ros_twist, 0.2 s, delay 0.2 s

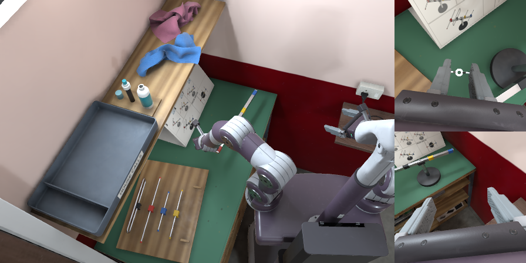R 356 -113 335, 64 51 -57, 67 -73 10, 94. L 366 440 169, 53 24 -81, 39 -92 -1, 34. Base. Camera -364 310 1475, 51 10 -86, 4 -100 -9

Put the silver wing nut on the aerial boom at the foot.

right_twist: {linear: {x: 0.000, y: 0.000, z: 0.000}, angular: {x: 0.00, y: 0.00, z: 0.00}}
right_gripper: {position: 0.094}
left_twist: {linear: {x: 0.142, y: -0.212, z: 0.037}, angular: {x: 0.01, y: -0.01, z: -0.71}}
left_gripper: {position: 0.025}
cmd_vel: {linear: {x: 0.000, y: 0.000}, angular: {z: 0.00}}
